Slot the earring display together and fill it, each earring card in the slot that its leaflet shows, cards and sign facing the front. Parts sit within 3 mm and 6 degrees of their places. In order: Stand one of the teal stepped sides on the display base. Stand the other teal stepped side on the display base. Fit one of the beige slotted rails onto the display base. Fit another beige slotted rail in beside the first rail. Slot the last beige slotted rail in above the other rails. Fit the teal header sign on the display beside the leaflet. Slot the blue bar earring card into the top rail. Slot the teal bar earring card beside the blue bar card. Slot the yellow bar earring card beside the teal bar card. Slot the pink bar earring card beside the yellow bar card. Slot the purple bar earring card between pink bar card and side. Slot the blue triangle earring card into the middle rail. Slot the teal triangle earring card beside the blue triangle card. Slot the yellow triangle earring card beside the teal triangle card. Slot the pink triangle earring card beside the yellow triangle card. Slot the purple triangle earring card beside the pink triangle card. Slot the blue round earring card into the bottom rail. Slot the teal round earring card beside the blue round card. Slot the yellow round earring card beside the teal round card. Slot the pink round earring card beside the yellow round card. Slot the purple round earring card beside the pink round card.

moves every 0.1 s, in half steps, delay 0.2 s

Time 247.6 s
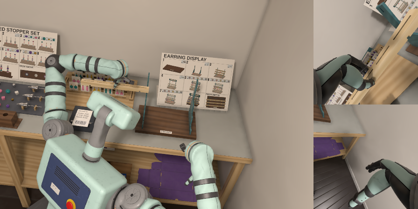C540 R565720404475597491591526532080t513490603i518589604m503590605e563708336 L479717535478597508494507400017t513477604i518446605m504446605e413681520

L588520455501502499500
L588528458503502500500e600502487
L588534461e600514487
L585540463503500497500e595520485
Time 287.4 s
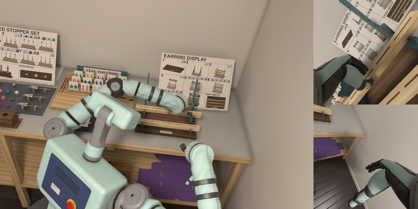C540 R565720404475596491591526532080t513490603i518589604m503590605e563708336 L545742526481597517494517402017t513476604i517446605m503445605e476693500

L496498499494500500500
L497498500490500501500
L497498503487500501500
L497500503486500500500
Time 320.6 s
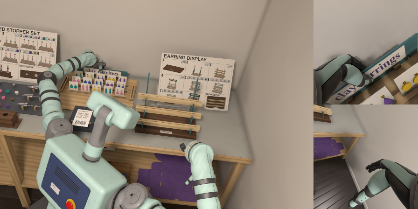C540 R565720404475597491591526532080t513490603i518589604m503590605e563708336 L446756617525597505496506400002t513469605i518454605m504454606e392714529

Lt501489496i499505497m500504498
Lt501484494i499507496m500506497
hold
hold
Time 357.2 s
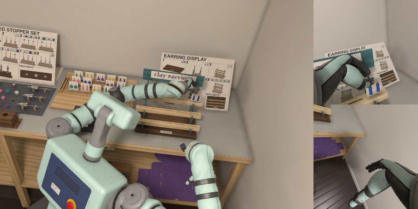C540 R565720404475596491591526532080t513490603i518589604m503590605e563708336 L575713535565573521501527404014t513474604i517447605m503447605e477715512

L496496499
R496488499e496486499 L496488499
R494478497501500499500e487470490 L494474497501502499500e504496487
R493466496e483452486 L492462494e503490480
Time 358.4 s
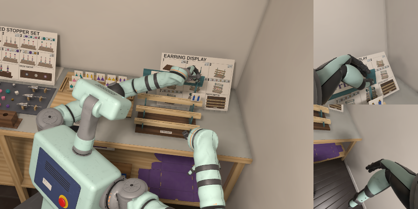C540 R565700403476597492591525533080t513490603i518589604m503590605e556681330 L574691534566572522501528404014t513474604i517447605m503447605e476698499

R497462500e501456499 L494462500e499454470
R497458500e503454500 L496460499e500448466
R497458500e503454500 L496460499e500446463
R497458500e503456500 L496458499e501442462
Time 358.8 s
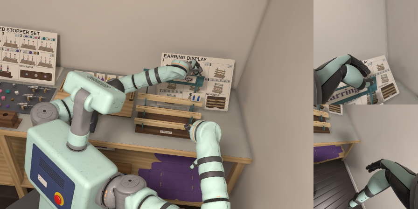C540 R565691403476597492591525533080t513490603i518589604m503590605e555671329 L574682534566572522501528404014t513474604i517447605m503447605e476687493

R497460500e503458503 L496458501499500499500e503440458
R497460500e506462503 L496456504e506434449
R499460501e507464504 L494458500e507432445
R499462501e504464504 L490458493501500499500e503438452
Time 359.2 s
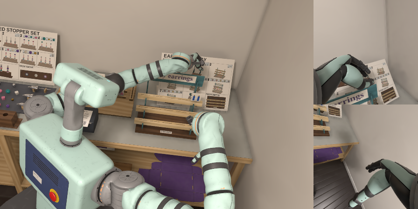C540 R565684403476597492591525533080t513490603i518589604m503590605e555662329 L574674535566572521501528404014t513474604i517447605m503447605e476674484

R496460501e506464506 L484442487504500499500e497436460
R497458500500500500500e506464506 L480430486504500499500e493434470
R497458500e506464506 L479426484504500496500e490438476
R497458503e506464506 L480422486504500496500e489440480
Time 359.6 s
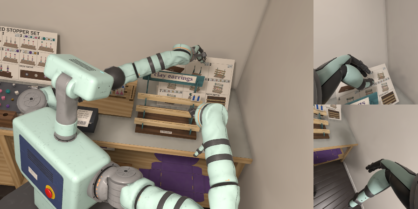C540 R565675404476597492591526532080t513490603i518589604m503590605e556653329 L573662533567571523501530405014t513474604i517447605m503447605e476659475

R497460503e504464504 L480426486504500496500e489444483
R499460501e504464504 L480428486e490446484
R499464501e503464503 L483438489503500497500e492452486
R497472500499500501500e500464500 L487452490e493462490
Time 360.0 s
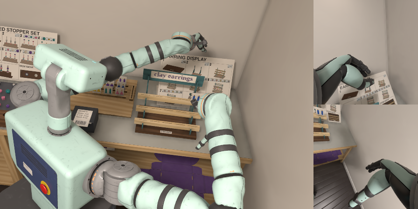C540 R565666404476597492591526533080t513490603i518589604m503590605e556645330 L570644530569568525502532405014t513474604i517447605m503447605e474646471

R497482500e500476500 L490470493501500499500e496476496
R499492501 L492486497
hold
hold
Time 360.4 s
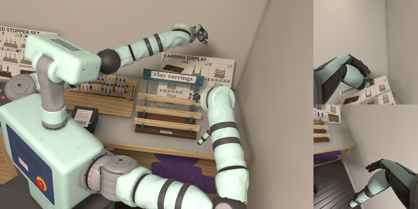C540 R565663404475596491591527532080t513490603i518589604m503590605e556640330 L569639529570567525502533406014t513474604i517447605m503447605e472640470

hold
L492494497
B501499501
B506494508
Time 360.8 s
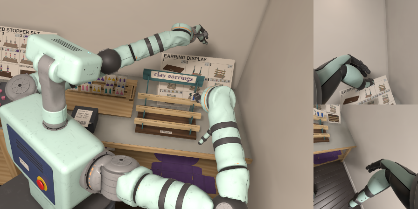C540 R566663404475596491591527532080t513490603i518589604m503590605e556640330 L570639529569567525502533406014t513474604i517447605m503447605e472640470

B516484520
B526473533
B533466542
B536464545
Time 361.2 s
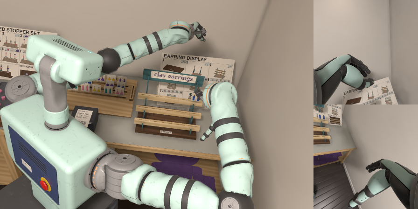C540 R572662412476597490589526538080t513490603i518589604m503590605e570640338 L568638536568567529508534406014t513474604i517447605m503447605e477640472

B535466542
B528472535
B518482523
B508493510
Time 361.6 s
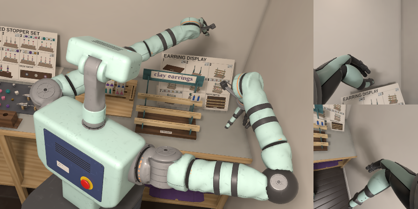C540 R595664433476596486583527549080t513490603i518589604m503590605e596640356 L575640557563568538520533408014t513474604i517447605m503447605e488640478

hold
L476494484
hold
hold
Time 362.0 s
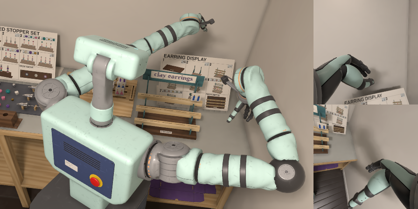C540 R591662433478597487583526550080t513490603i518589604m503590605e599640359 L571638556563567539521533408014t513474604i517447605m503447605e489639479

hold
hold
hold
hold
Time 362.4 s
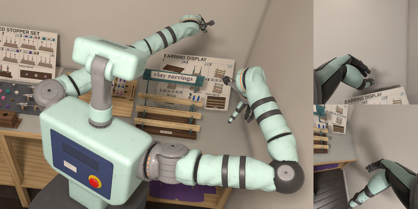C540 R594664434477596486582527550080t513490603i518589604m503590605e599640359 L573639557563568539521533408014t513474604i517447605m503447605e489640479

hold
L483502491
L470508490
L460508494
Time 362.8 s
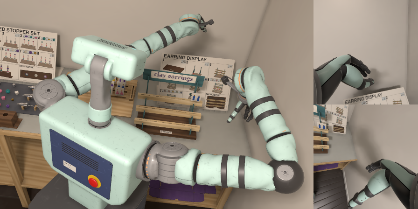C540 R593663433477596487583526550080t513490603i518589604m503590605e599640359 L571639556563567539521534408014t513474604i517447605m503447605e487644484

L452514497499500501500
L431532501497502506500
L415550508494504508500
L409560517494502511500
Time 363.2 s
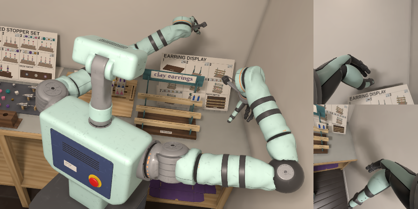C540 R593663434477596487582527550080t513490603i518589604m503590605e599640359 L559645556561569537519533408014t513474604i517447605m503447605e477660497

L411566524493502513500e436566535
L415568525491502514500e433558530
L417568524493502513500
L418570525493504513500
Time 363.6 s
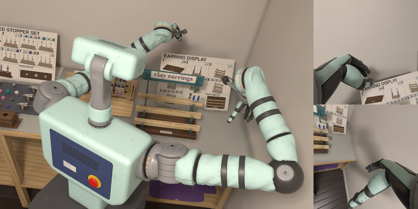C540 R593663434477596487583527550080t513490603i518589604m503590605e599640359 L542658560556576533515530406014t513474604i517447605m503447605e462676505

L418568525493504513500
L418570525493502513500
L419570527493502513500
L419572527493502513500e432532503
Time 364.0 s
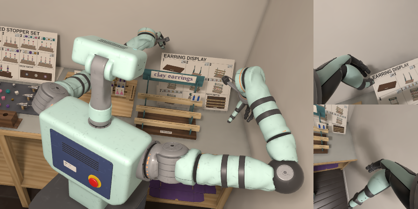C540 R593663434477596487583527550080t513490603i518589604m503590605e599640359 L522677566549583528510527404014t513474604i517447605m503447605e448689508

L421572525493502513500
L422572524493502513500
L424572522493502513500
L424572522493504513500
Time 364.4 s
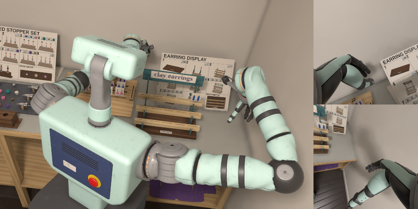C540 R593663434477596487583526550080t513490603i518589604m503590605e599640359 L507692571542588523506523403014t513474604i517447605m503447605e433696507

L424572522493504513500
L424574520493502510500
L425576518494502511500
L428576515493502513500
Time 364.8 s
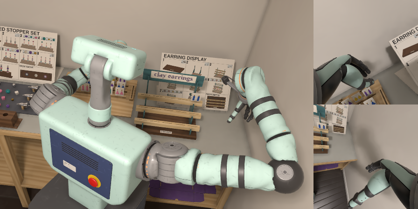C540 R593663434477596487583526550080t513490603i518589604m503590605e599640359 L488711576534593517501517402014t513474604i517447605m503447605e419702504

L428574513493502513500
L426576508494502511500e452510483
L428578501494502511500
L429578494496502510500
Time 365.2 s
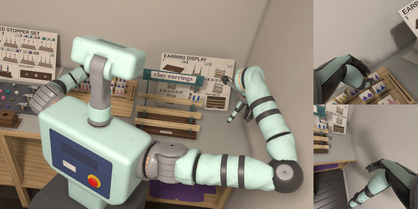C540 R593663434477596487583527550080t513490603i518589604m503590605e599640359 L472729578525596512498513401014t513474604i517447605m503447605e408705500

L436572487497502506500
L453558479
L470536479
L486516486
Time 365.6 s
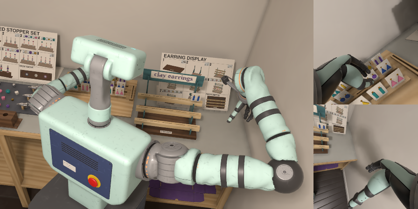C540 R593663434477596487583526550080t513490603i518589604m503590605e599640359 L460744575522597510497511401014t513474604i517447605m503447605e399709494

hold
hold
hold
hold
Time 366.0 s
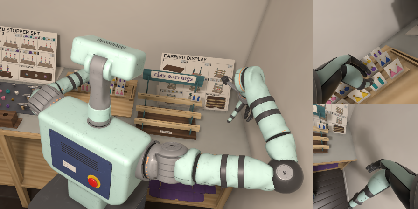C540 R593663434477596487583526550080t513490603i518589604m503590605e599640359 L459745574522597510497511401014t513474604i517447605m503447605e397710492

hold
L501496499
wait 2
L501508504
L503520508
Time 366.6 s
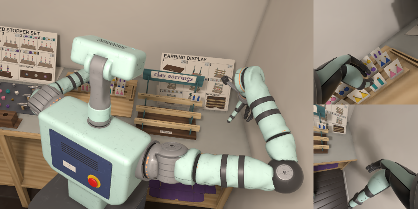C540 R593663434477596487583526550080t513490603i518589604m503590605e599640359 L460745574522597510497511401014t513474604i517447605m503447605e398710492

L501526504501500501500
L500526497
L499514496
hold
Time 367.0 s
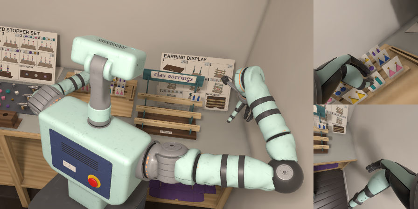C540 R593663434477596487583526550080t513490603i518589604m503590605e599640359 L460751575521597510497511401014t513474604i517447605m503447605e400712492

L499498499
hold
hold
hold
Lt500495500i500505500m500505500
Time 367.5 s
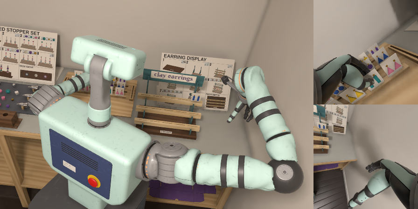C540 R593663434477596487583526550080t513490603i518589604m503590605e599640359 L460752575521597510497511401014t513474604i517447605m503447605e400712492

hold
Lt500495500i500506500m500505500
Lt500496500i500506500m500505500
Lt500496500i500506500m500505500
Lt500496500m500505500
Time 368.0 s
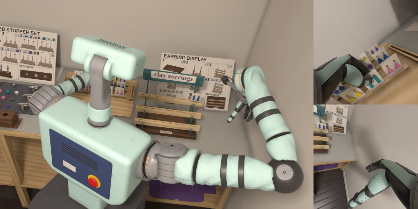C540 R593663434477596487583526550080t513490603i518589604m503590605e599640359 L460752575521597510497511401004t513469604i517453606m503452605e400712492

L499490499t500499500m500501500
L499480499t500495498i500505498m500501499
L499470499t501491496i500507497m500502498
L500460497t501488496i499507497
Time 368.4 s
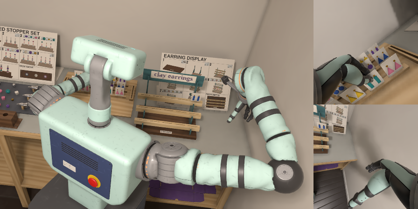C540 R593663434477596487583526550080t513490603i518589604m503590605e599640359 L460751575521597510497511401000t513468605i518456606m503456606e399712492

L500458497t501489496m501503498
L499460499
L499470499i500507497
hold
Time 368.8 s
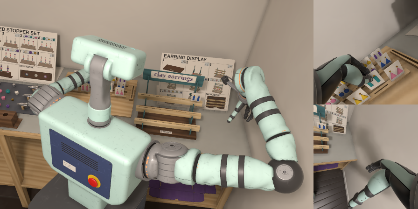C540 R593663434477596487583526550080t513490603i518589604m503590605e599640359 L460742575521597510497511401000t513466604i517457605m504456605e398709494

hold
hold
L499496499
L500494497
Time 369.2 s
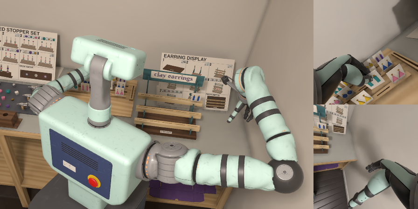C540 R593663434477596487583526550080t513490603i518589604m503590605e599640359 L460740575521597510497511401000t513466604i519457605m504456605e398709494

L504480482
L510464462
L523448443506500497500
L535438434508500494500e492502494
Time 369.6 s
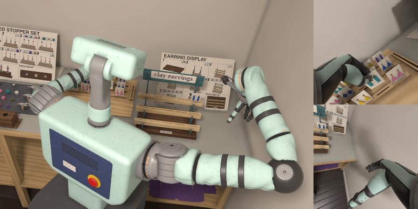C540 R593663434477596486583526550080t513490603i518589604m503590605e599640359 L461738573521597510497511401000t513466604i519457605m504455605e397709493

L548438429510498496500e506506500
L560442432510498496500
L568446438511500494500
L575452439511500494500t502490496
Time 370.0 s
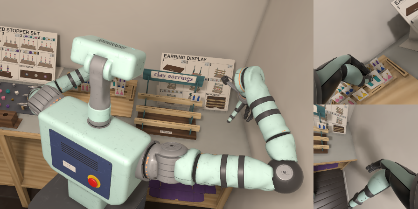C540 R593663434477596487583526550080t513490603i518589604m503590605e599640359 L470725559524596517498518402000t513466604i519457605m504455605e398711492

R499498499 L579456444511498494500
L582460446511498494500
L586466451511500494500e583512507
L589470454511500494500e586508504
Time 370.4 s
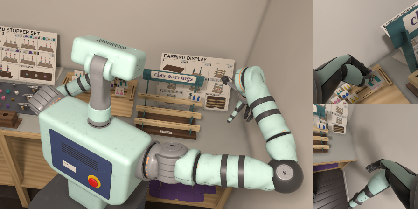C540 R593663434477596486583526550080t513490603i518589604m503590605e599640359 L487716547528593526500527404000t513466604i519457605m504456605e413716494

L592474456511500494500e589506499
L592478459511500494500e588500497
L593482463511500494500e586494496
L593486466511498494500e583488493
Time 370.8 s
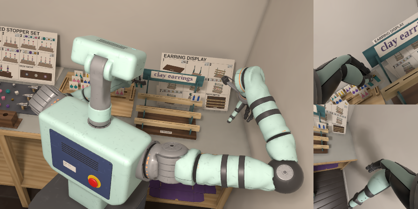C540 R593663434477596487583526550080t513490603i518589604m503590605e599640359 L510709536531588535502536407000t513466604i519457605m504456605e432717494

L596490469511498494500e581482493
L598494473513500493500e576476492
L598502476513500493500e572474490
L598508482511500494500e571468489
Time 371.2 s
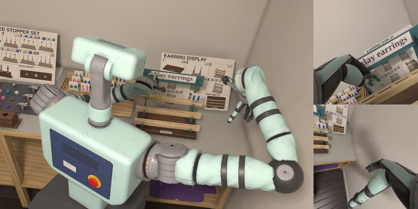C540 R593663434477596487583526550080t513490603i518589604m503590605e599640359 L533707530534584543505544411000t513466604i519457605m504456605e451713492

L593518492508500494500e568466486
L585526500508502494500t503489497e561466485
L561530507504502496500e544472490
L534528511e525480494
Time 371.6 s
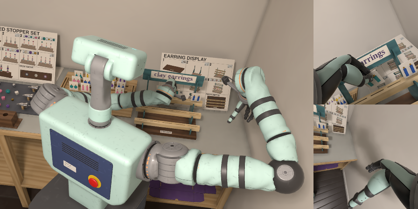C540 R593663434477596487583526550080t513490603i518589604m503590605e599640359 L552711528536579549507550414000t513466604i519457605m504456605e467706489

L511516509
hold
hold
hold
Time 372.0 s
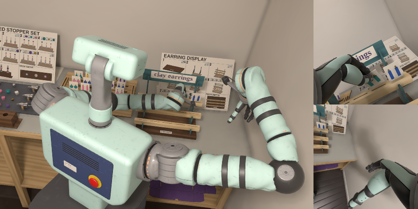C540 R593663434477596487583526550080t513490603i518589604m503590605e599640359 L560716530537578550507551415000t514466605i519457605m504456605e470704488

L497498500
hold
L496498501
L496500501
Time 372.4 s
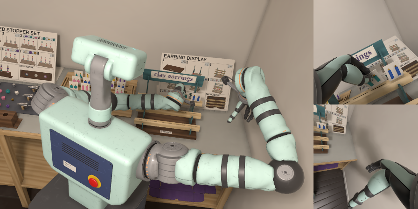C540 R593663434477596487583526550080t513490603i518589604m503590605e599640359 L559716530537578550507551414000t514466605i519457605m504456605e470704488

hold
hold
hold
L497500500501504501500
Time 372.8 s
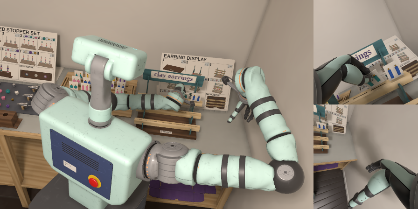C540 R593663434477596487583526550080t513490603i518589604m503590605e599640359 L559716530537578550507551414000t514466605i519457605m504456605e470704488

L497502503501506504500
L497504503
L497504503
L497502503
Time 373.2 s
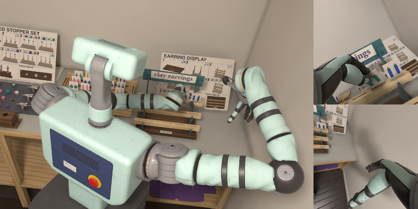C540 R593663434477596487583526550080t513490603i518589604m503590605e599640359 L559717531537579549504552414000t514466605i519457605m504456605e469704489

L496500504497500500500
L497496511484502501500
L497490517470502501500
L497490520463500503500
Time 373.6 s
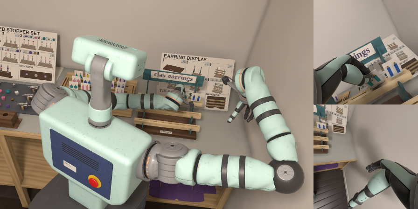C540 R593663434477596487583526550080t513490603i518589604m503590605e599640359 L559718533537583542503544410000t514466605i519457605m504456605e469703489

L496492521463500503500
L493494521465500501500
L494494520467498504500
L500498511480498511500
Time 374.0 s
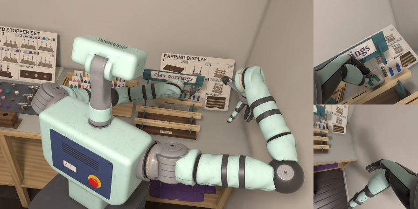C540 R593663434477596487583526550080t513490603i518589604m503590605e599640359 L559718536535591520502521402000t514466605i519457605m504456605e471698491

L506498503491498517500
L511500500496490518500
L511504500499482518500e554438475
L506504497506482511500e540452480
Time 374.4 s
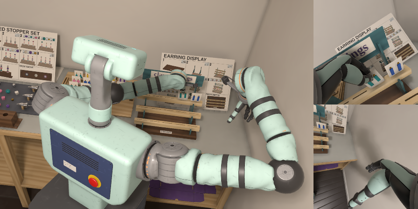C540 R593663434477596487583526550080t513490603i518589604m503590605e599640359 L561718538524596511505510401000t514466605i519457605m504455605e479690488

L499500499513486504500
L496498499510492501500
hold
hold
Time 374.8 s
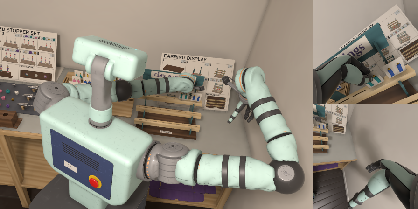C540 R593663434477596487583526550080t513490603i518589604m503590605e599640359 L562720538517597519514516402000t514466605i519457605m504455605e485684485

hold
hold
hold
hold
L494496497
